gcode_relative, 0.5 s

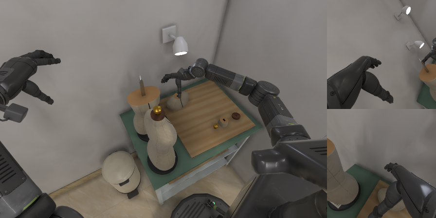R 618 -320 936, 5 44 -90, 99 -16 -2, 96, tips 15 -30 113, 22 122 113, 4 124 114, -12 124 110, -30 123 86. L 644 143 1317, 33 -47 -82, -47 67 -57, 96, tips 15 12 123, 21 -106 124, 4 -106 125, -13 -107 122, -28 -104 102. Base. Camera 164 170 1640, 44 -41 -80, -72 -70 -3

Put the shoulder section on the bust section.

T1 G91 G1 X15.9 Y-75.6 Z-84.9 A-3.9 B-3.1 C8.2 S96.0
T1 M100 (thumb) 0.1 0.9 -0.3
T1 M100 (little) 1.9 -2.3 3.2
T2 G91 G1 X-0.1 Y-0.4 Z0.1
